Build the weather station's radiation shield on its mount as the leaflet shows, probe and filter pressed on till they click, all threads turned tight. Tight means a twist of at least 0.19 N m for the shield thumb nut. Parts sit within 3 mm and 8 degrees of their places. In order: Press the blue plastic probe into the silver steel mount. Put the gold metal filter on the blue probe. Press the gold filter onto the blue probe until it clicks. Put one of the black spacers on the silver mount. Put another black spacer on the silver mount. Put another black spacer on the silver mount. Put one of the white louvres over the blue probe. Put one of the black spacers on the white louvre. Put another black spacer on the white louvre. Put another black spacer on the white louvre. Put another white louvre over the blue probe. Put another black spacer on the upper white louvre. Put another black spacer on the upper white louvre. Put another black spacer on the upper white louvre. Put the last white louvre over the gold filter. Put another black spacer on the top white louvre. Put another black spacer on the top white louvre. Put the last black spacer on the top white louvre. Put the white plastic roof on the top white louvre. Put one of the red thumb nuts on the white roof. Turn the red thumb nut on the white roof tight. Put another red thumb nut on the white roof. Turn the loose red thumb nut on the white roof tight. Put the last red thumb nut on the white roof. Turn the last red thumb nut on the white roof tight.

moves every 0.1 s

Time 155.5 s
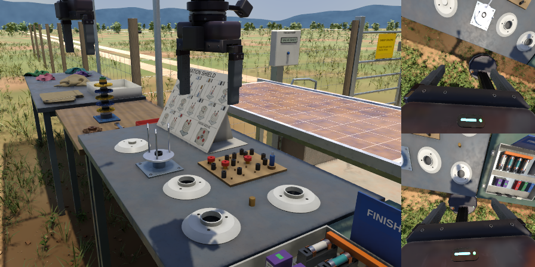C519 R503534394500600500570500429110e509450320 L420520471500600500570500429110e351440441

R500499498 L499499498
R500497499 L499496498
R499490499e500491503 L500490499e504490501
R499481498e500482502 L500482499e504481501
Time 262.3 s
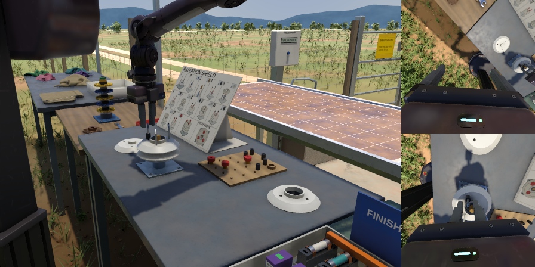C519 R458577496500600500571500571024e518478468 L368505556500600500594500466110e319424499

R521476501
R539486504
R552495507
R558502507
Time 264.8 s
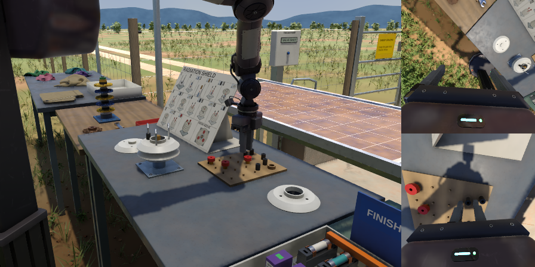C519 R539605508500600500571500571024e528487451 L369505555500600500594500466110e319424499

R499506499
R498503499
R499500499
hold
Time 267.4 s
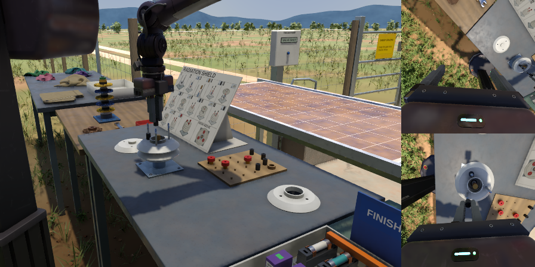C519 R466571482500600500571500571013e528474455 L368505556500600500594500466110e319424499

R500502498e500501501
hold
hold
R500501499
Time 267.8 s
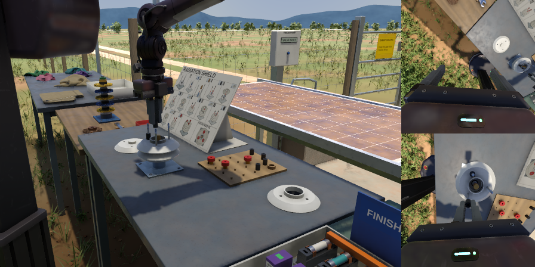C519 R466572482500600500571500571013e528474455 L369505555500600500594500466110e319424499

R500502499
hold
R500501498
R500501498
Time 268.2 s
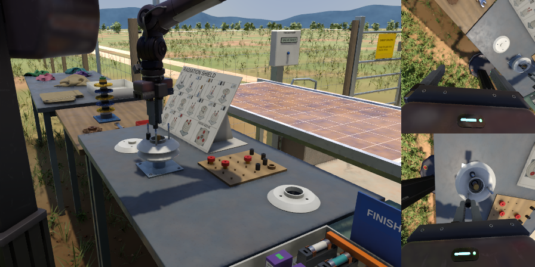C519 R466573482500600500571500571013e528475455 L369505555500600500594500466110e319424499

R500502499
R500503499
R500503499
hold
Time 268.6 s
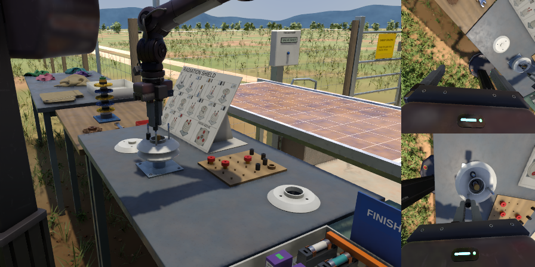C519 R466574482500600500571500571013e528475455 L369505555500600500594500466110e319424499

hold
hold
R500506499
R500513499
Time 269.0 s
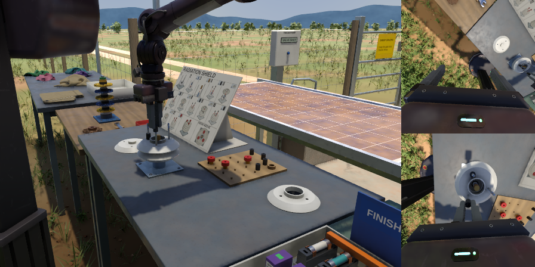C519 R466576482500600500571500571013e528476455 L369505555500600500594500466110e319424499

R500520498
R500524499
R500520499
R500512499500500500511
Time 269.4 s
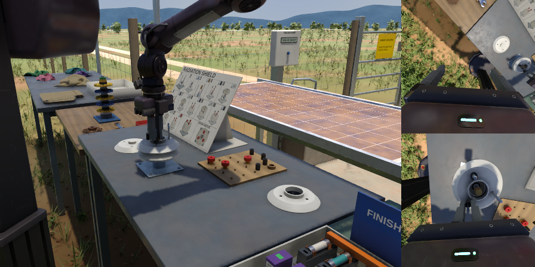C519 R466585482500600500571500571013e526481456 L369505555500600500594500466110e319424499

R500506499
R500503499
hold
hold
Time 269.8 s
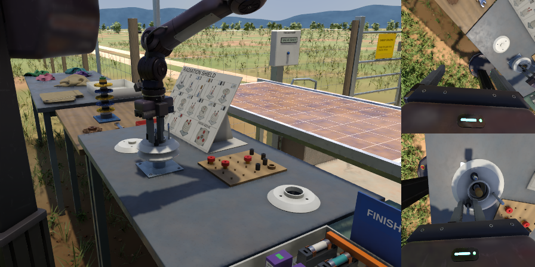C519 R466587482500600500571500571024e526482457 L368505555500600500594500466110e319424499

hold
hold
hold
R500499498
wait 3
R500491499
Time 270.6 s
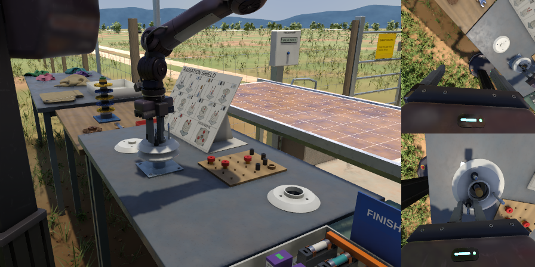C519 R466586482500600500571500571024e526482457 L369505555500600500594500466110e319424499

R500481499e502488500
R501473499e503484498
R505469498e506481493
R519475499
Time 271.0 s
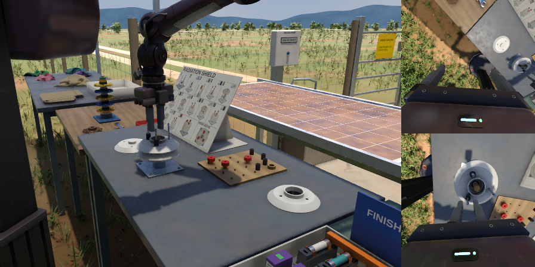C519 R467576482500600500571500571024e528476455 L368505555500600500594500466110e319424499

R535485500
R549496499
R557504499
R558510499
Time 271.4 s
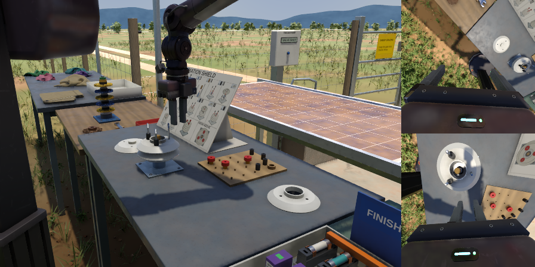C519 R487573482500600500571500571024e535473436 L369505555500600500594500466110e319424499

R557515499e507502467
R555519500e505501477
R553521501e502503484
R552522500e501504490
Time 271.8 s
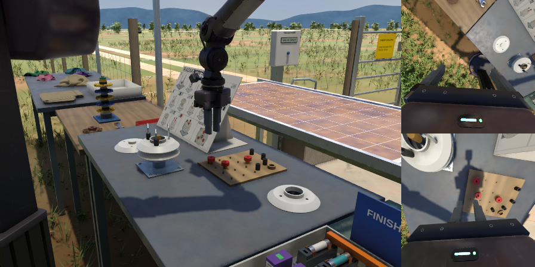C519 R512581482500600499571501571024e538474424 L369505555500600500594500466110e319424499

R552523499e500505496
R552523500e500507499
R549523500e499511505
R541523500
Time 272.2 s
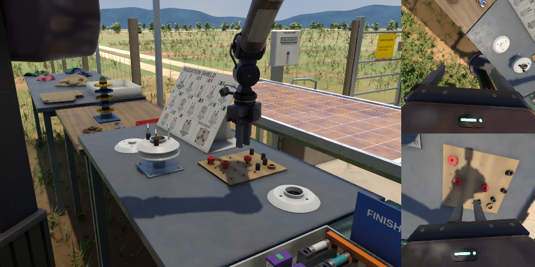C519 R535592482500600499571501571024e538478423 L369505555500600500594500466110e319425498

R532523500
R519521500
R508517500
R501509499
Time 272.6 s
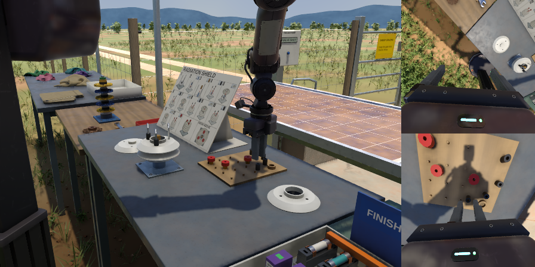C519 R545602483500600499571501571024e537481428 L369505555500600500594500466110e319425498

R499502499
hold
hold
hold
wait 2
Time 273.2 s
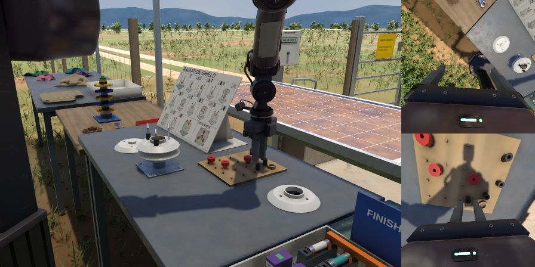C519 R545602483500600500571500571024e537482428 L369505555500600500594500466110e319425498

R498499500
hold
hold
hold
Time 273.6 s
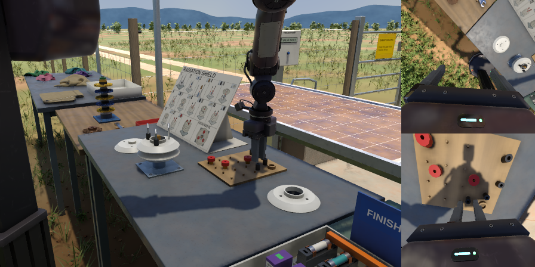C519 R545602483500600500571500571024e537482428 L369505555500600500594500466110e319425498

R499503498
R499508498
R500510499
R500509500501500500476
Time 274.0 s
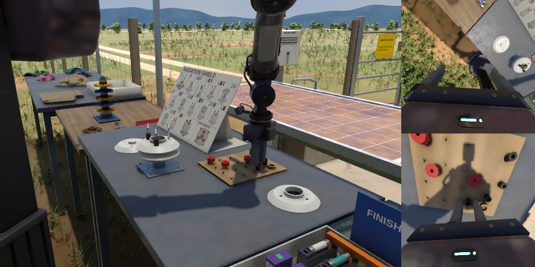C519 R545606483500600500571500571024e536483429 L369505555500600500594500466110e319425498

R499506499
R499502499
hold
R499499499
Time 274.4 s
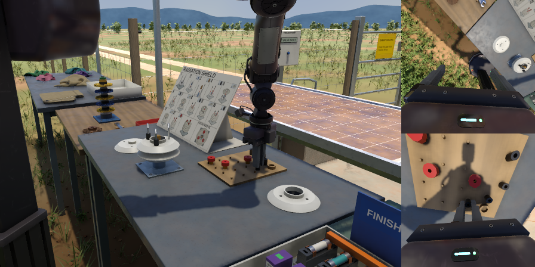C519 R545607482500600500571500571013e536484430 L369505555500600500594500466110e319425498

hold
hold
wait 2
R499489499
R497478499
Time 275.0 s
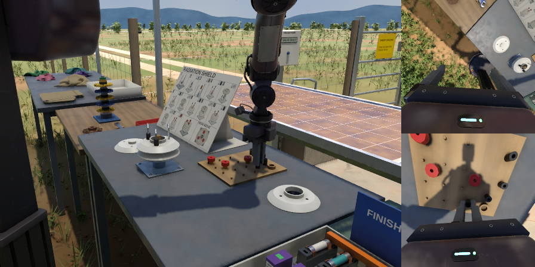C519 R545604483500600500571500571013e536483429 L369505555500600500594500466110e319425498

R486467502
R472460504
R458461507e501487498
R449467509e500489506
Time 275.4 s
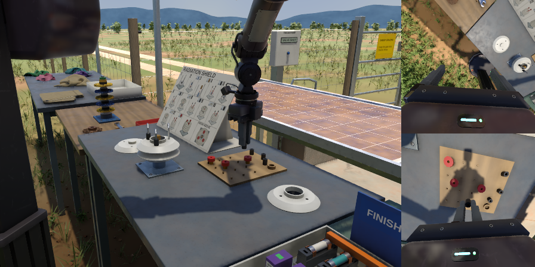C519 R531588485500600501571499571013e538478423 L369505555500600500594500466110e319424499

R445470510
R444471510
R445471510
R444472509
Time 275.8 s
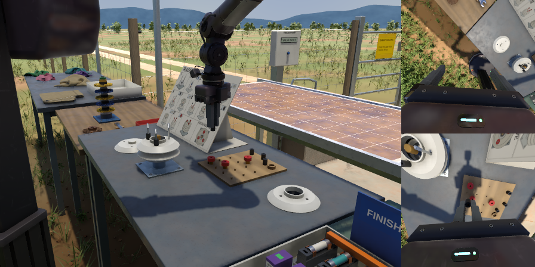C519 R507576490500600501571499571013e537475429 L369505555500600500594500466110e319424499

R442476509e492493537
R442480510e488494544
R444488510e484498545
R448496509e482502543
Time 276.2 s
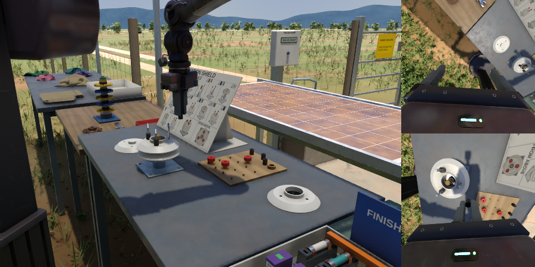C519 R481569495500600500571500571013e532473446 L369505555500600500594500466110e319424499

R465505506e485504531
R483511502e490508517
R495509499e497505506
Re498503502
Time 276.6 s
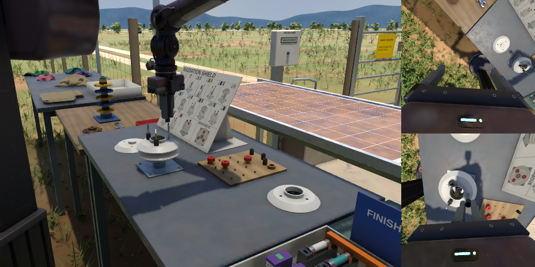C519 R474572496500600500571500571013e528475455 L368505556500600500594500466110e319425499

hold
hold
hold
hold
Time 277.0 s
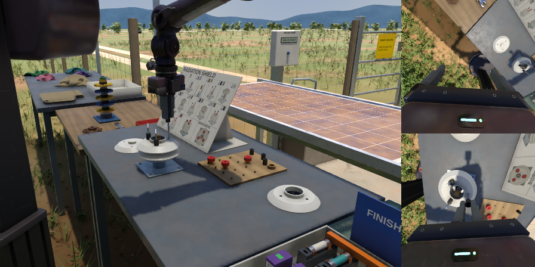C519 R474572496500600500571500571013e528475454 L369505555500600500594500466110e319424499

hold
R501500499
hold
R501499498
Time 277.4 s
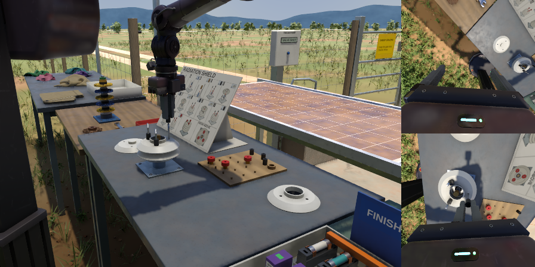C519 R474572496500600500571500571013e528475454 L369505555500600500594500466110e319424499

hold
hold
R500501499
hold
